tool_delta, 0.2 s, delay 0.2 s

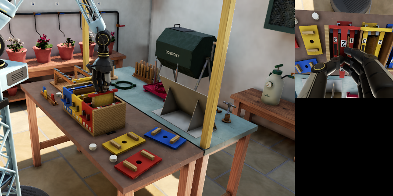R -205 592 1477, 0 100 0, -62 0 78, 0, tips 0 -11 176, 30 8 178, 0 8 179, -30 8 179. Base. Camera 832, 3 40 92, 100 -7 0

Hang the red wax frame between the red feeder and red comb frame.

R500500543500500500500t500534478i500482491m500481490r500481490
